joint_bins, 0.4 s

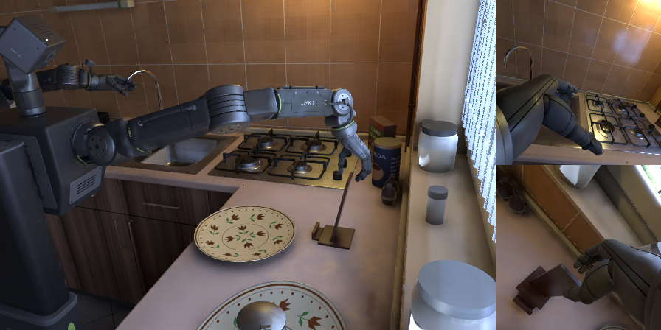R joints -16 109 -11 54 105 -66 50, 356 -742 211, -5 28 -96, 11 -95 -28, 35, tips 13 15 105, 18 64 105, 4 62 106, -10 60 102, -24 62 92. L joints 105 52 -83 134 49 -62 132, 488 41 396, 34 -77 -54, -94 -33 -13, 81, tips 13 10 103, 18 -89 104, 3 -89 105, -11 -90 102, -24 -88 86. Torso joints 803. Camera -641 -879 681, 84 37 -40, 37 -93 -7

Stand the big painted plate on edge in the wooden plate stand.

215 160 26 193 171 123 163 118 128 128 128 128 128 128 128 128 128 128 128 128 129 129 128 128 128 128 128 128 128 128 255 128 128 128 128 128 128 128 128 128 128 128 128 128 128 128 128
